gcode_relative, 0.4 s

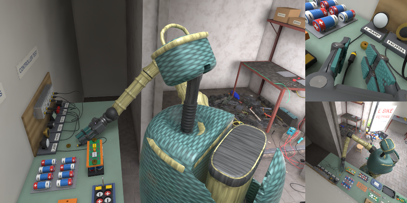R 705 5 44, 22 88 -42, 97 -24 -1, 36. Base. Camera -211 543 896, 52 -69 -50, -78 -62 4

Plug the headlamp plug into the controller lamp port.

G91 G1 X-1.1 Y-4.0 Z2.5 A1.3 B-0.3 C-0.1 S35.8
